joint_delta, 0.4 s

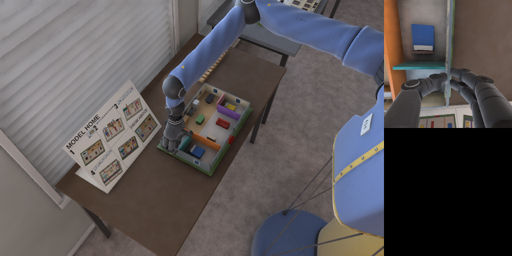R joints 86 30 -107 94 -65 -3 81, 784 -96 75, 2 12 -99, 30 95 12, 1, tips 0 -12 175, 15 12 177, -15 13 178. Torso joints 816. Base. Camera 526 592 1285, 14 -55 -82, -97 -26 1

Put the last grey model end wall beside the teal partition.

R500500500499500501499514t500489500i500511500m500510500 B500500500
